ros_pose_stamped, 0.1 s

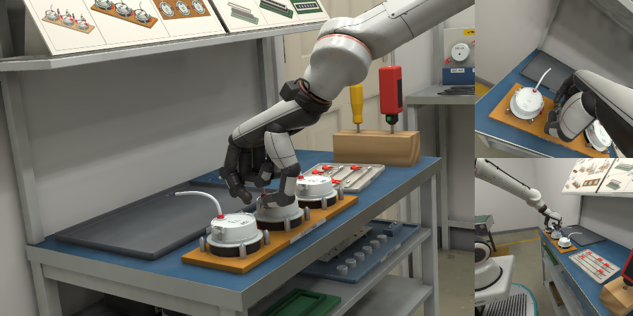R 510 249 60, 5 12 -99, 99 10 6, 11, tips 24 44 155, 25 90 156, 9 62 105, -14 57 94, -30 55 85. Base. Camera -223 966 372, 72 -66 -22, -69 -72 -9
pose: {position: {x: 0.5096, y: 0.2494, z: 0.0598}, orientation: {x: -0.669, y: -0.741, z: -0.059, w: 0.020}}
gripper: {position: 0.0110}
thumb: {thumb_x: 0.0243, thumb_y: 0.0435, thumb_z: 0.1548}
index: {index_x: 0.0247, index_y: 0.0900, index_z: 0.1565}
middle: {middle_x: 0.0090, middle_y: 0.0617, middle_z: 0.1052}
ring: {ring_x: -0.0137, ring_y: 0.0571, ring_z: 0.0938}
little: {little_x: -0.0304, little_y: 0.0555, little_z: 0.0846}
base: {forward: 0.0000, left: 0.0000, turn_left: 0.000}

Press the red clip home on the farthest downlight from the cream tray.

pose: {position: {x: 0.5043, y: 0.2539, z: 0.0592}, orientation: {x: -0.671, y: -0.739, z: -0.051, w: 0.000}}
gripper: {position: 0.0108}
thumb: {thumb_x: 0.0241, thumb_y: 0.0428, thumb_z: 0.1549}
index: {index_x: 0.0246, index_y: 0.0904, index_z: 0.1572}
middle: {middle_x: 0.0090, middle_y: 0.0619, middle_z: 0.1055}
ring: {ring_x: -0.0137, ring_y: 0.0571, ring_z: 0.0939}
little: {little_x: -0.0302, little_y: 0.0555, little_z: 0.0847}
base: {forward: -0.0001, left: 0.0001, turn_left: 0.000}
